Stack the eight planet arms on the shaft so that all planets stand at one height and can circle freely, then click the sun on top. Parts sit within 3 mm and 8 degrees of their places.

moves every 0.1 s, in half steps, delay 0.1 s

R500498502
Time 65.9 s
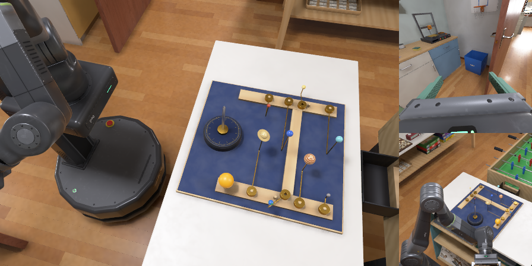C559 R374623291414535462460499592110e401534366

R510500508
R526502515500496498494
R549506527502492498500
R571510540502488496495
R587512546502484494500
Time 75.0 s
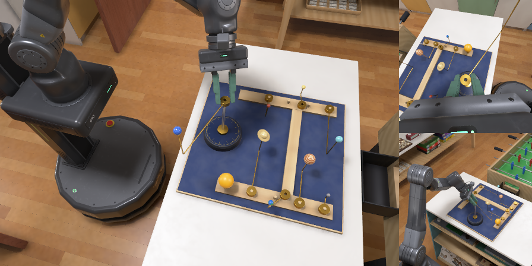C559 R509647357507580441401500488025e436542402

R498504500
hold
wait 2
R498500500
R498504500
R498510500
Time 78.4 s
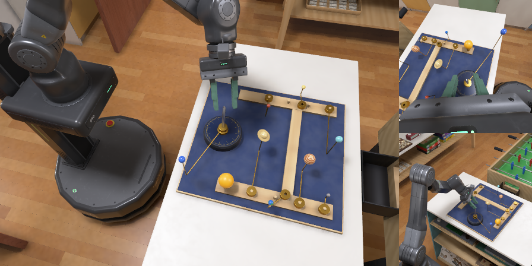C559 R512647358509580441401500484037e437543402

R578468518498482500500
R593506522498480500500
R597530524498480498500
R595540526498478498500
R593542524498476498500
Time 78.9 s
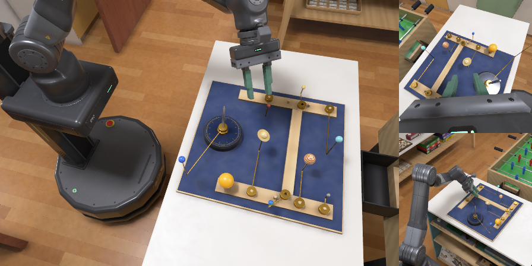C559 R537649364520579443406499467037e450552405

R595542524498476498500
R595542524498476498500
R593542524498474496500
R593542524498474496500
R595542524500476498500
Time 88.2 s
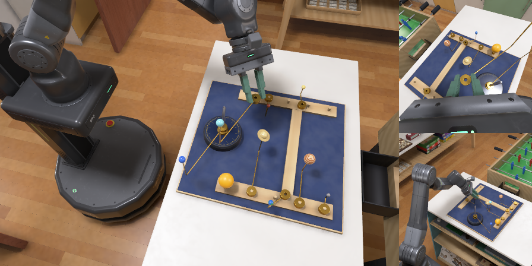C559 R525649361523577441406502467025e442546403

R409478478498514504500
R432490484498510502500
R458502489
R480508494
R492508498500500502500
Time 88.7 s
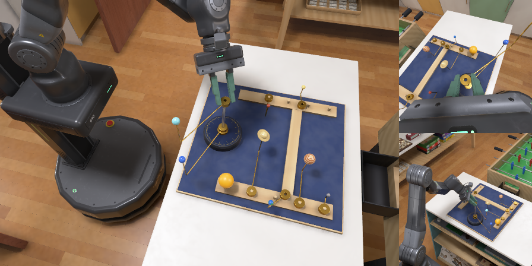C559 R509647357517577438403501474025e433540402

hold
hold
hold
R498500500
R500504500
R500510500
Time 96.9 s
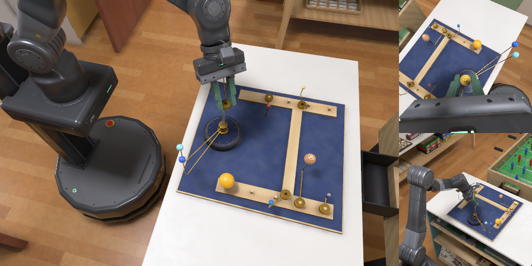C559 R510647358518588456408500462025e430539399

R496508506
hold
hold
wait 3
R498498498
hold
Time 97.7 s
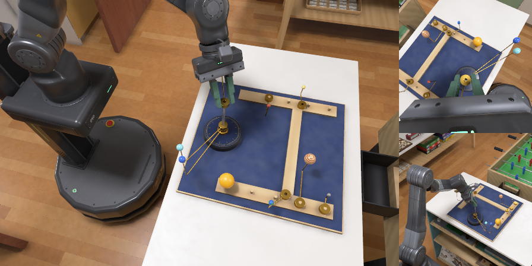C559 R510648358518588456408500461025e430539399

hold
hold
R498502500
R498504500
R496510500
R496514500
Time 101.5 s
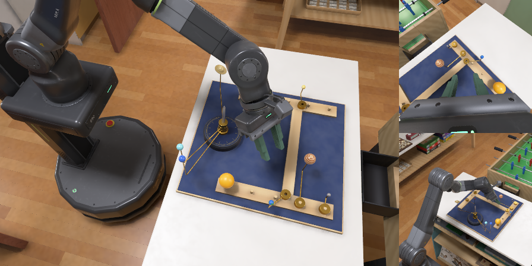C559 R541658323535584459424500435037e455559379

R559554437496486496500
R557554437498488496500
R553552443498490496500
R537544461498492496500
R520534480
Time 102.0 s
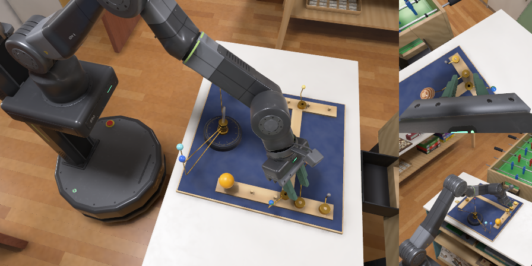C559 R557674305542582462432500426037e466577369

R508522492
R502512500
R498504502
hold
hold
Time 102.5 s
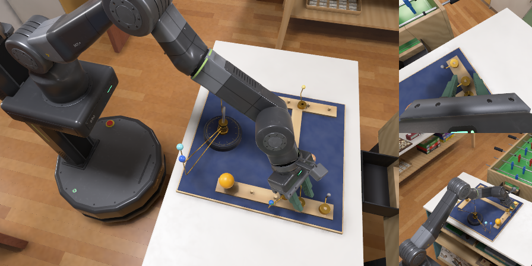C559 R558678304543582461432500426037e468580368

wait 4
R498498504
hold
R500498502
hold
R498500500
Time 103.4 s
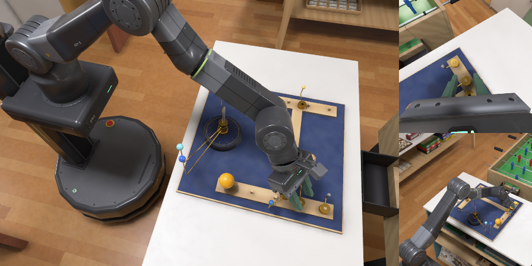C559 R559678304543582462432500426037e468580368

R498508502
R500520502
R500524502
R498522502
R498514502
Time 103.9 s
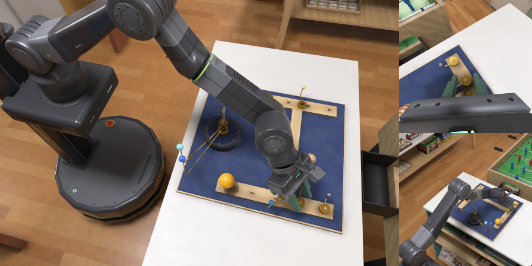C559 R559683305542582462432500426037e470583367

R498508502
R498502500
R498500500
R498498500500500500463
hold
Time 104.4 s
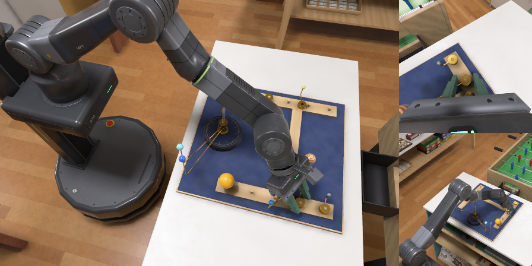C559 R559684304542582462432500426037e470583367

hold
hold
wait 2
R500480502
R498460504
R486438516500504500500
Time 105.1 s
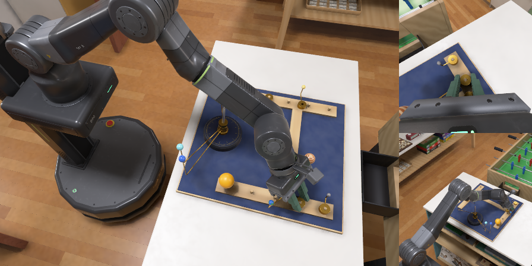C559 R559682304542582462432500426025e469581368

R471428531500508500500
R455430547500514500500
R441444561500518502500
R436454569500518502500
R432460572500520500500
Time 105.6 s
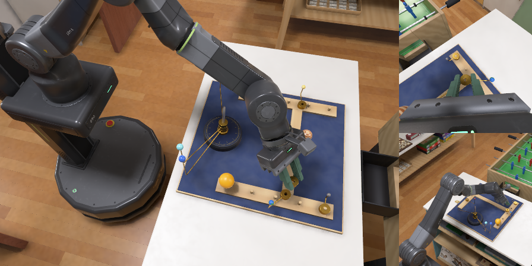C559 R548665316538582457425500434025e458563378

R432464572500522500500
R432464572500522502500
R432464572502524502500
R430464572502524500500
R432464572500522500500
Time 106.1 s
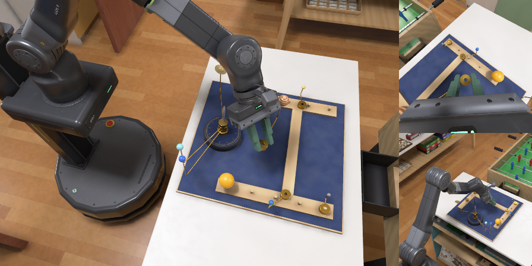C559 R528654338527582450412501453025e445548390

R432464572500520502500
R434466572502518502500
R437472565502514502500
R453486549500510502500
R471500531500506500500
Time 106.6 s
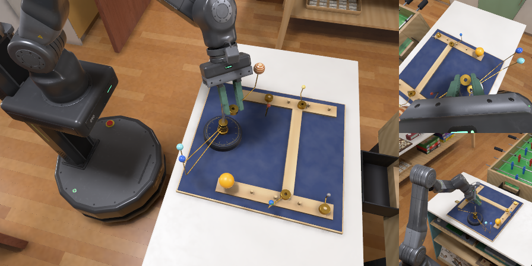C559 R512646355519582447406500466025e432540400

R486508514
R494506504
R498504500
hold
hold
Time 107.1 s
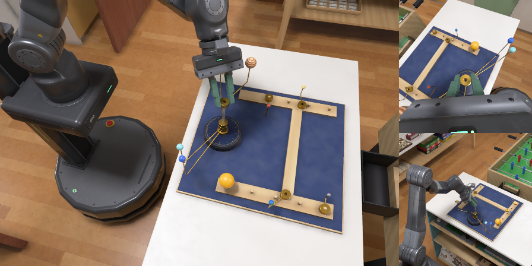C559 R510648358518583447405500468025e432540401

hold
hold
hold
R498498498
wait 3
R496500500
R496504500
R498510500
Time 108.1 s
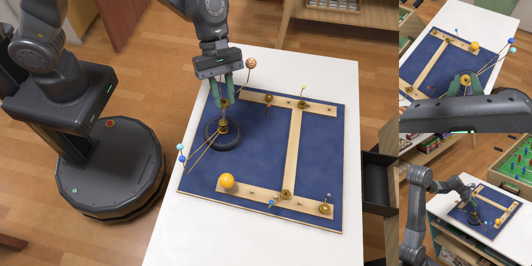C559 R510648357518583447405500468025e432540400

R498516500
R498520500
R498526500
R496540500
R498554500
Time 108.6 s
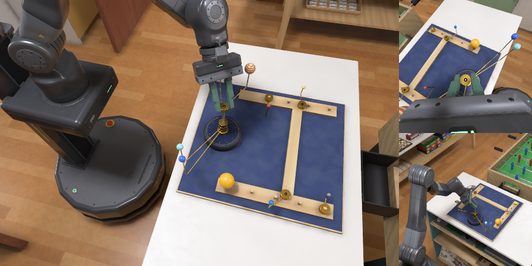C559 R510656357519582447405500468025e437542400

R498562500
R498560500
R498538500
R496516500500500500512
hold
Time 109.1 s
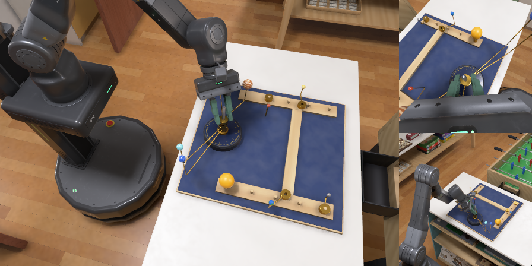C559 R510668357518582447405500468025e445548399

hold
hold
R498498500
hold
hold
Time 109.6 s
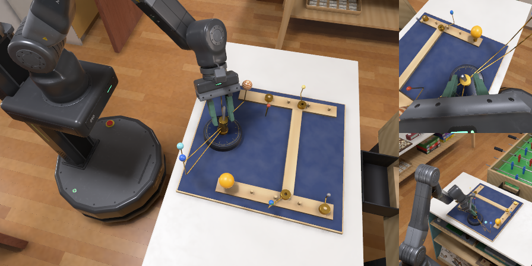C559 R509669357518583447405500468037e445548399

hold
R498480500
R500456500500498500500
R504428506500494500500
R512406512500490500500
R527400523500488500500
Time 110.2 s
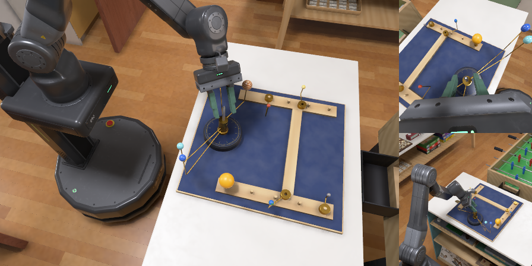C559 R512651359521583448407500463037e436542400

R541410535500486500500
R559436551500486500500
R573462562500484500500
R582492570498484500500
R582516570498484500500
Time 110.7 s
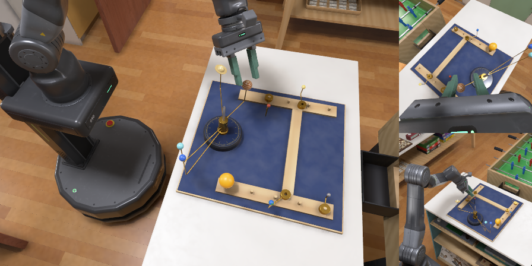C559 R528640373528582451413500451037e436542407

R575542564500484500500
R565562555500484498500
R551580545500484498500
R537592533500484498500
R524600521500486498500
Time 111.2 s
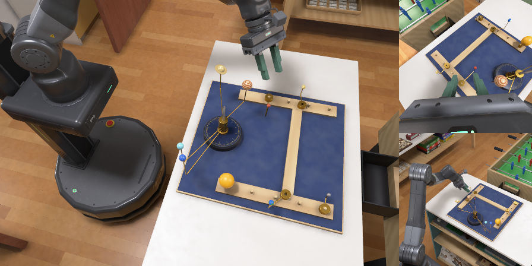C559 R546658387535582454421499438037e453555413

R514598512502488498500
R504578506502492498500
R498554500
R496528498
R498512498
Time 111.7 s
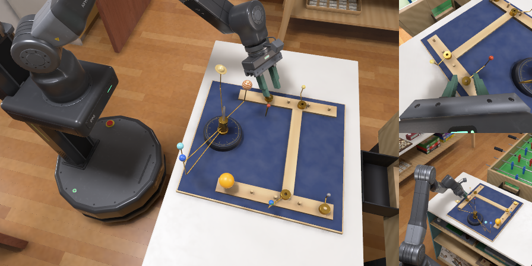C559 R548677389538582457425500434037e462564414

R498504500500498500500
hold
R498498498
hold
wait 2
R498508498
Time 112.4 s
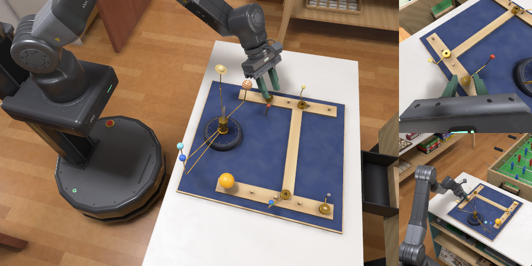C559 R548678389538582457425500433037e462565414

R498520498
R498526498
R498524500
R498514500
R498508498
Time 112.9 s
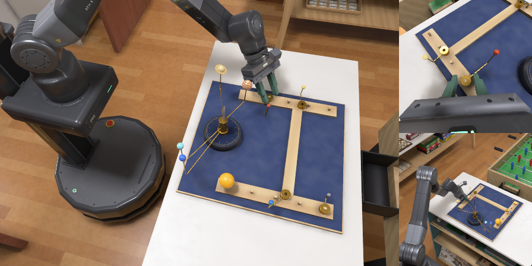C559 R548684389538582457425500433037e465568414

hold
hold
R498498500500500500463
hold
hold
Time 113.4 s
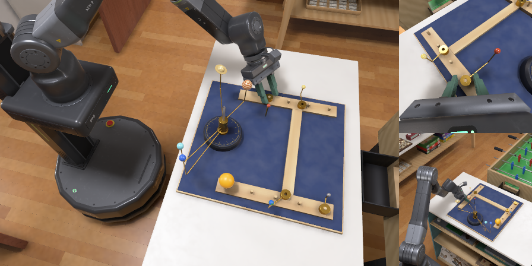C559 R548684389538582457425500433025e465568414

hold
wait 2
R498482498
R498462498
R496434498500504498500
R494414496500506500500
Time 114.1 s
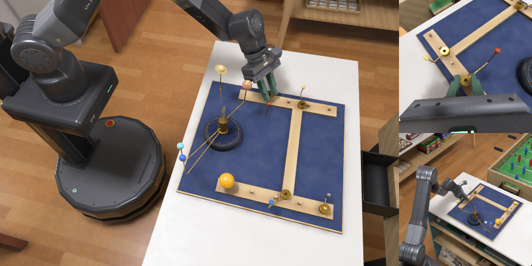C559 R548679389538582457425500434025e462564414

R488404492500508500500
R482402486500512500500
R471404477500514500500
R461412467500514500500
R449424455500514500500
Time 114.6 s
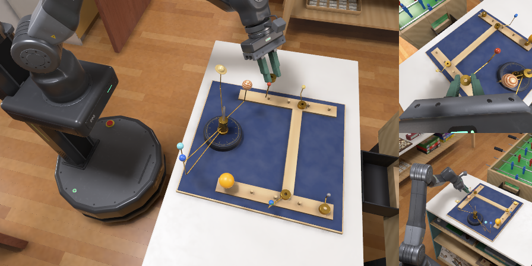C559 R543653385534582454419500441025e448550411

R439436447500514500500
R431452442500516500500
R425466438500516500500
R422478434498514502500
R423490436498514502500
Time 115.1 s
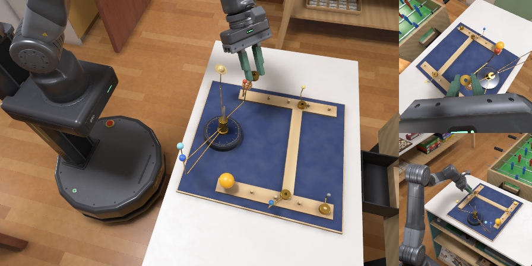C559 R523639368526582449411500454025e432540405

R429510440500512500500
R439526447500510500500
R461534469
R482534488500504500500
R494524498
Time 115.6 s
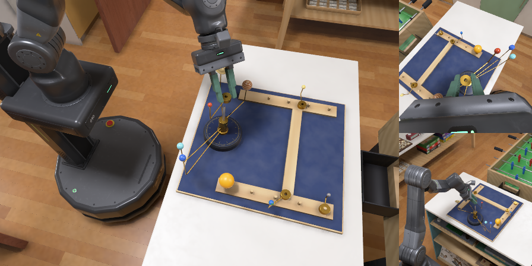C559 R510646357522582447408500461025e429538400

R498512500
hold
R498500500
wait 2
R498500500
R498504500
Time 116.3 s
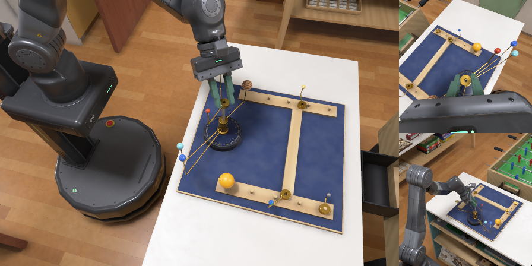C559 R510648357522582447408500462025e431539400

R498510500
R498514500
R498520500
R498526500
R498536500
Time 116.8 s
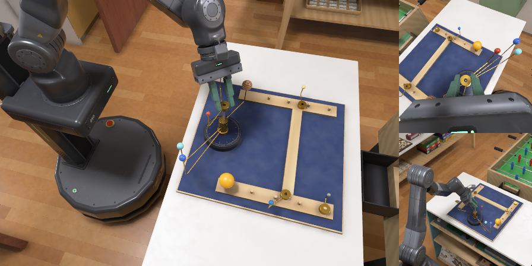C559 R510652357522582447408500462025e434541400

R498544500
R498548500
R498546500
R498532500
R498514500500500500512
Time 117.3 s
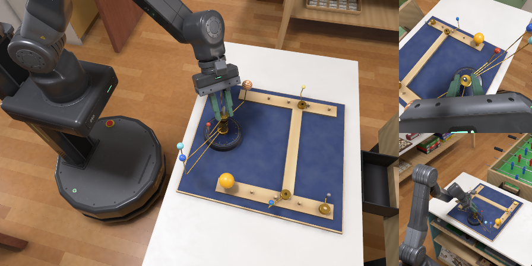C559 R510665357522582447408500462025e442546399

hold
hold
hold
hold
hold
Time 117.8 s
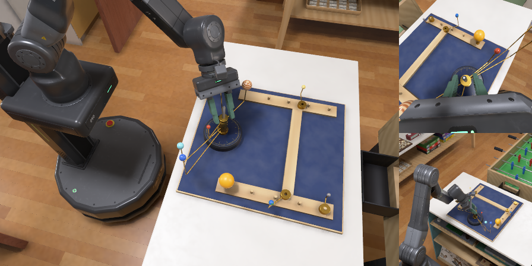C559 R510666357522582447408500462037e442546399

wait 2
R498484498
R500466496
R512448484500496500500
R525440467500492500500
R543458449500484500500
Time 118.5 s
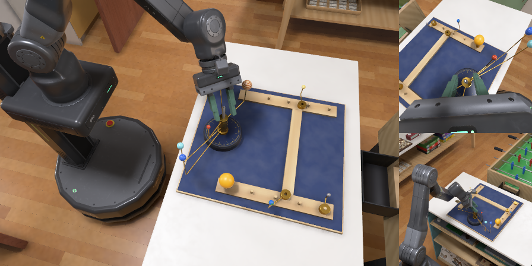C559 R512657355523582448408500460037e437543397

R557482435498474500500
R558504431500470498500
R557516435500466498500
R555522437500466500500
R553526439500466500500
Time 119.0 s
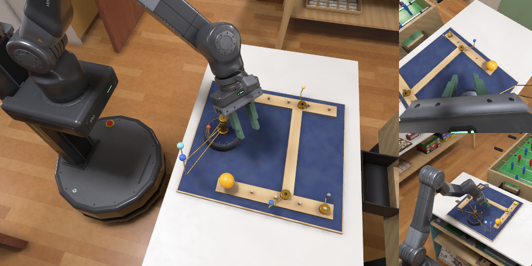C559 R527656337536582456422500437037e444548387

R553530441498466498500
R553532439498466498500
R555534435500468498500
R557536435500472498500
R551542441500482500500
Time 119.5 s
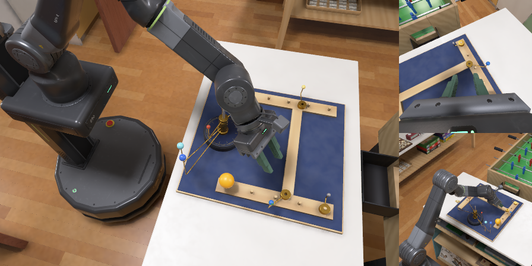C559 R544666317549582470447500415037e455561374

R541548451
R525544469
R510534488
R502518498
R498510500
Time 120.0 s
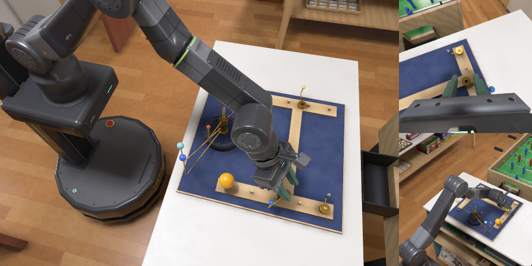C559 R551677310549582471449500414037e462571368

hold
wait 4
R500498502
hold
R498498502
R498498502
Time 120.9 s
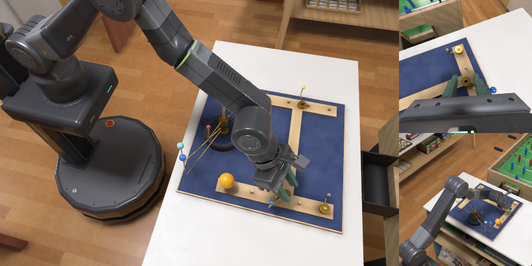C559 R551678310549582471449500414037e463572368

hold
R498500502
R498510502
R498520500
R500524500
R498522500
R498516502
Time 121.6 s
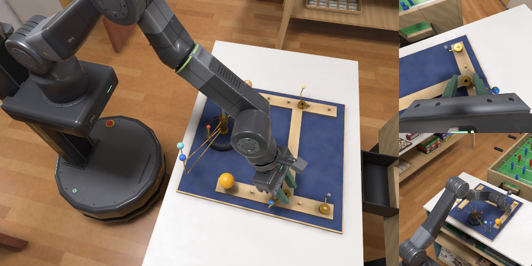C559 R551683310549582471449500414037e464575367

R498508502
hold
hold
R498498500500498500463
hold
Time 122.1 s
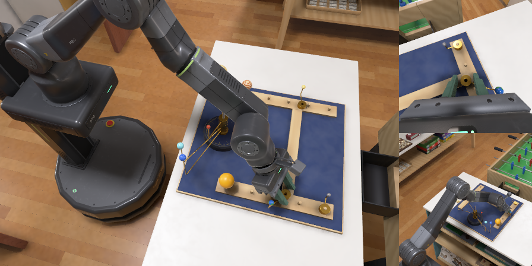C559 R551684310549582471450500414037e465575367

hold
hold
hold
hold
hold
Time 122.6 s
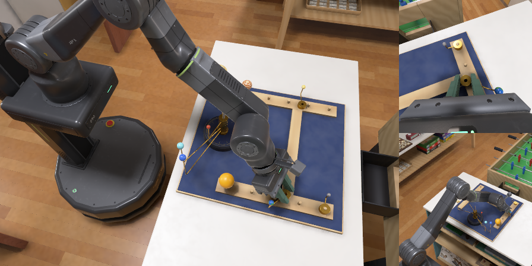C559 R551684310550582472450500413025e465575367

hold
R498480502
R496460506500502500500
R482440520500510500500
R465432539498520500500
R451432555498526500500
R442442567500530500500
